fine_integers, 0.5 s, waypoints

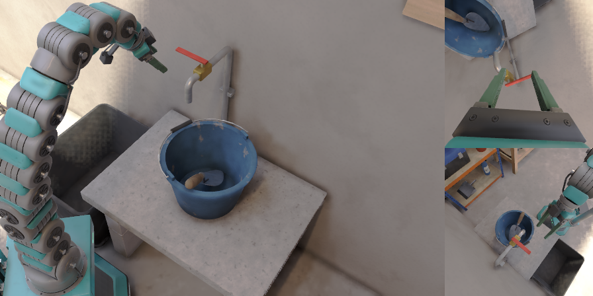R 421 313 526, 42 41 -81, -32 90 29, 56. Camera 371 -659 1298, 16 63 -76, 98 -19 5
42120,31302,52620,-3281,25776,5016,5603

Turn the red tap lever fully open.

47774,36836,52818,-3267,25739,5080,1603
